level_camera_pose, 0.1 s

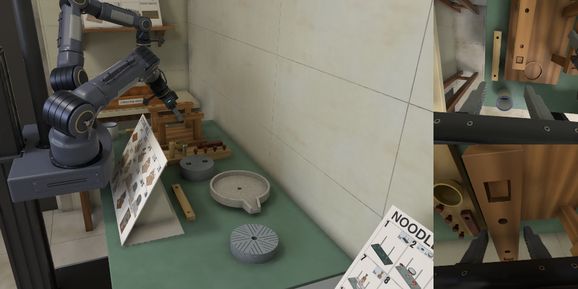R -172 570 1600, 47 86 17, -34 0 94, 56. L -340 403 1763, 0 100 0, 35 0 -94, 59. Base. Camera 726, 0 41 91, 100 -1 0
R457642650547586517466500594056 L415601691500600500535500406059 B500500500

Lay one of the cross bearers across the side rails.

R455639649547586517466500594056 L414605691502600501535500406059
